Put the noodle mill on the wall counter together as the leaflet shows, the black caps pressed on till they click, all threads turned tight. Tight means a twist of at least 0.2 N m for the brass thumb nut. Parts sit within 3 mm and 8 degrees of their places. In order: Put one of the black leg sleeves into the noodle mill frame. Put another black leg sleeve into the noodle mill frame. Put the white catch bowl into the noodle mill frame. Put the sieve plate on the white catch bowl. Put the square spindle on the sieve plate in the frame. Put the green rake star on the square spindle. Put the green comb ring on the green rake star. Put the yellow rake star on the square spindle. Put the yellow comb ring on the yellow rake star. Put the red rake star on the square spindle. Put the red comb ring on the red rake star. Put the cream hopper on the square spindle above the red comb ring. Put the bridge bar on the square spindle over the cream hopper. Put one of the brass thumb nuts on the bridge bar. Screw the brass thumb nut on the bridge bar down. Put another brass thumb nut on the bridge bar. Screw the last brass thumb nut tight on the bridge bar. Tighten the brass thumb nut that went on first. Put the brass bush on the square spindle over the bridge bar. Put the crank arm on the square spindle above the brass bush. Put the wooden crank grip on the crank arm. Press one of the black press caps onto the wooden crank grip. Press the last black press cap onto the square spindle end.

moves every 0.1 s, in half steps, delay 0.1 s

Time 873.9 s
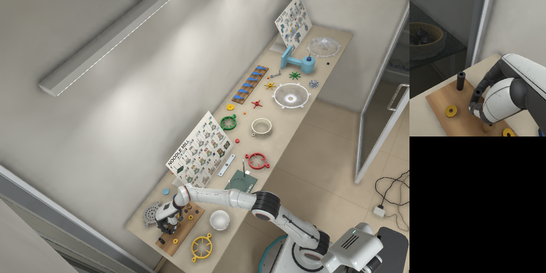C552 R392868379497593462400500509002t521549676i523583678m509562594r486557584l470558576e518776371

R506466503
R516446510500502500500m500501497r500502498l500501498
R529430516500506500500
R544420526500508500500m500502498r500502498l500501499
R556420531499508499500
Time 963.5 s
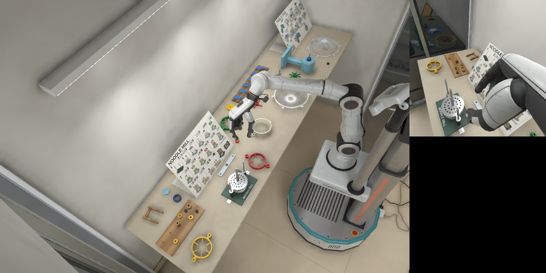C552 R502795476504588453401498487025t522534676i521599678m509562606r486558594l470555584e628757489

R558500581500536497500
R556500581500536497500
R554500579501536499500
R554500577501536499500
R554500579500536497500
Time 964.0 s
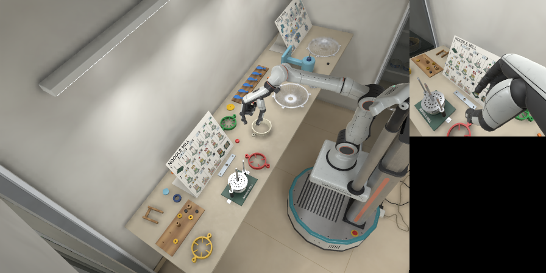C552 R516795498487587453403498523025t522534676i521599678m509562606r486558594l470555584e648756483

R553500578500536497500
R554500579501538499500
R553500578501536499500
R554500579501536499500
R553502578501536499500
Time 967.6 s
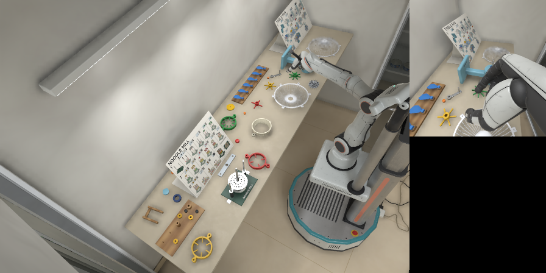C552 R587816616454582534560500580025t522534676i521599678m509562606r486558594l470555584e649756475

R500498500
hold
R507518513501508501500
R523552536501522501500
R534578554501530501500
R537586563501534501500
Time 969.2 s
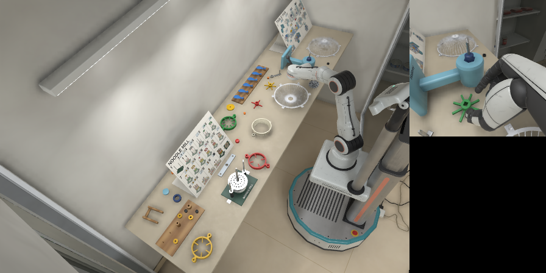C552 R608862652483580558596500528025t522534676i521599678m509562606r486558594l470555584e628765519

hold
hold
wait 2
R500496497
hold
hold
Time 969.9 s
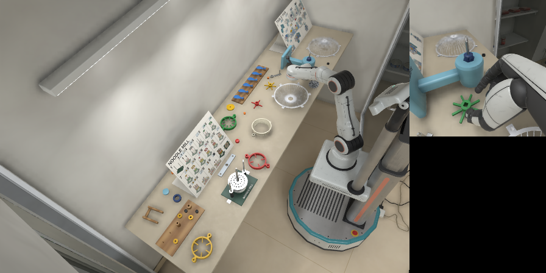C552 R608863652484579558596500527025t522534676i521599678m509562606r486558594l470555584e627765521

hold
R497506509
R493516519499500501500
R492526526
R492530526
R495528514
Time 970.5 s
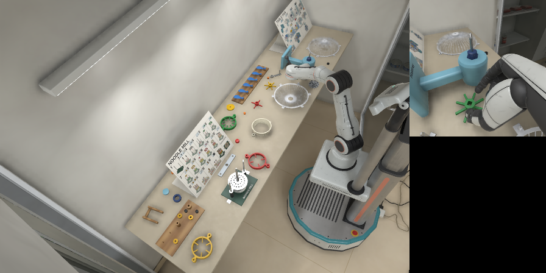C552 R607866656483580558596501527025t522534676i521599678m509562606r486558594l470555584e625768525

R497522506
R500512500
hold
Ri500501500
Rt499503500i500497500
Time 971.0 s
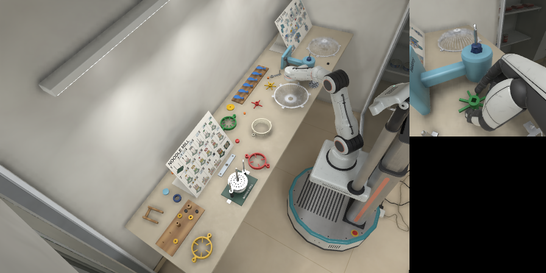C552 R606871658483580558596501527025t522534676i522598678m509562606r486558594l470555584e624770528

Rt499505500i500495500
hold
Rt499504500i499494500
Rt499504500i500494500
Ri500494500
Rt499504500i500494500
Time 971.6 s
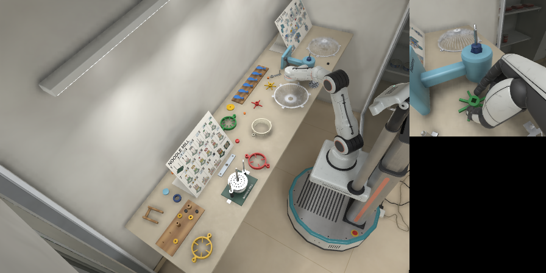C552 R606871658483580558596501527015t523540676i522591678m509562605r486558594l470555584e624770528

Rt499504500i500494500
Ri500499500
Rt499502499i500497499
Rt499506498i501493497m500500497r500500498l500500498
Rt499510497i501488496m500499495r500500496l501501496
Rr500500496
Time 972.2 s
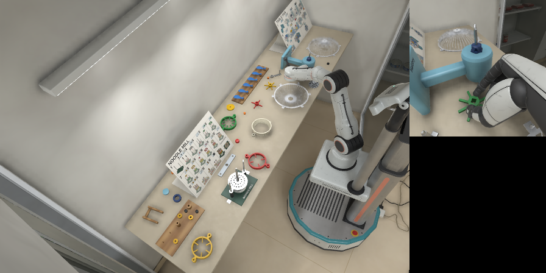C552 R606871658483580558596501527010t523542676i523586678m509562604r486558593l470556583e624770528

Rm500500495r500500496l501501496
Rm500500495r500500496l501501497
Rr500500496l501501497
Rm500500496r500501496l500501497
R500500497m500500496r500501496l500501497
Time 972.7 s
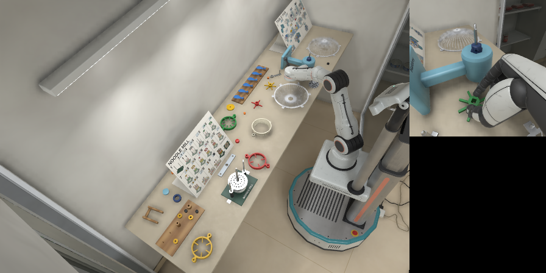C552 R606871658483580558596501527010t523542676i522586678m509561597r486558586l470557577e624770528

R500486494
R495468487m500500496r499501496l500501497
R485450466500496500500t500507498i501493498m500501496
R472442443500494500500t500504499i500496499r499502498
R463438423500494500500m500501500r500501500l500500501
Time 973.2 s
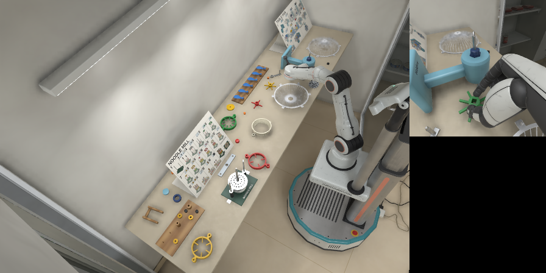C552 R603864653482580558596501529010t522542676i522586678m509562590r486559581l469559573e625768524

R458440416500492500500t501506499i501495499m500501502r500501501
R458446413499492499500t501507499i501493499m500501501r500501500
R455454411499492499500t501508498i501492498m500501499l501500499
R452460405500490500500t501509498i501490497r500501498
R452468405499490501500t501510498
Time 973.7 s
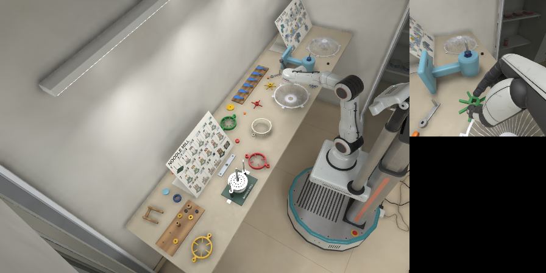C552 R592849630479580557593500535011t522543676i522586678m510564590r486560581l469559573e630759504

R452476405497490500500t501511497i501490497l500500499
R452482405497490500500m500500499
R450484402499490501500
R450482402499490501500i502490497
R451484401497490500500
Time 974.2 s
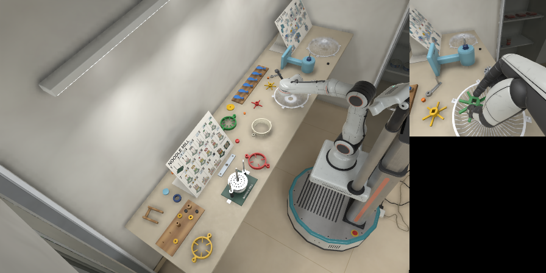C552 R579843603474579555590500543011t522543676i522586678m510564589r486561580l469559572e639756489

R451484401497490500500
R451484404497490500500
R450484402497490500500
R448486404497490500500
R450486405497490503500
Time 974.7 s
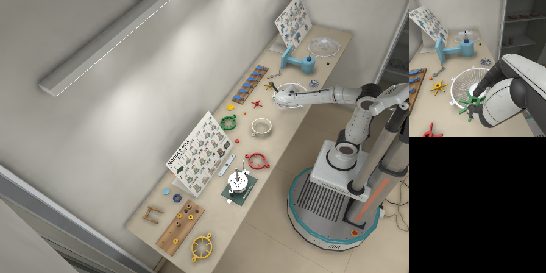C552 R565839576470580553586499551011t522543676i523586678m510564589r486561580l469559572e646756483

R451484404497488503500
R450484402497488500500
R450484402497490500500t502510498i501490497
R448484404497490500500
R448484401497490500500
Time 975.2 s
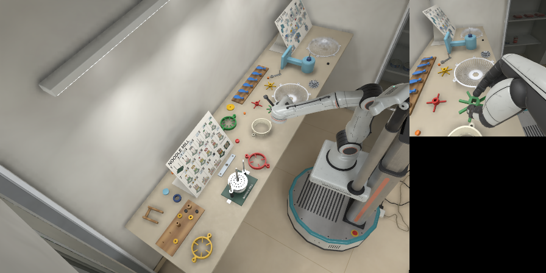C552 R552835549465580549582500558011t522543676i522586678m510564589r486561580l469559572e647756484

R450486402497490500500
R450484402499488501500
R450484402499488501500
R450484405497490500500
R448484401497490500500
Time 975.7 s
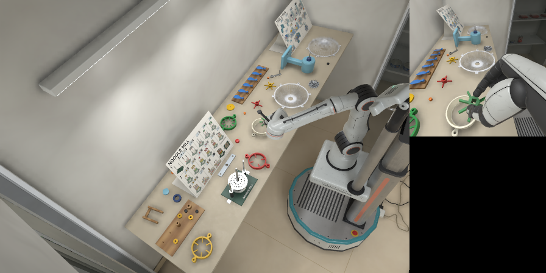C552 R539830522461580546576500565011t522543676i522586678m510564589r486561580l469559572e640756484

R450482405499490501500
R451480406499488501500
R451480404497488503500
R450478402497490503500
R451476406499490501500
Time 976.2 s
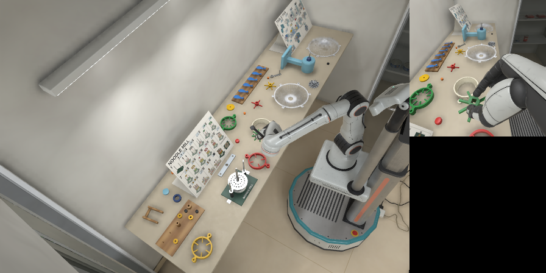C552 R525825495457580542570500571011t522543676i522586678m510564589r486561580l469559572e628758478

R450476405499488501500
R450476405499490501500
R451474406499490501500
R451474406499488501500
R451474406499488501500
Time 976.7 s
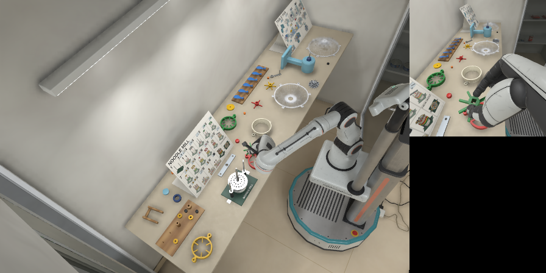C552 R512818468454580538564500577011t522543676i522586678m510564589r486561580l469559572e614763468

R451476406499490501500
R451476406500490503500
R454478415500490503500
R461482425500490503500
R473498450
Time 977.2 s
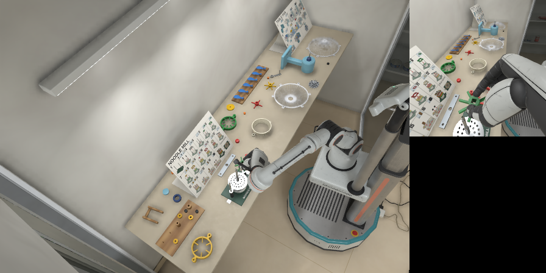C552 R499812443451581534558500582011t522543676i522586678m510564589r486561580l469559572e599775453

R485514472
R494512492
hold
Ri501492498
Rt502506499i501495499
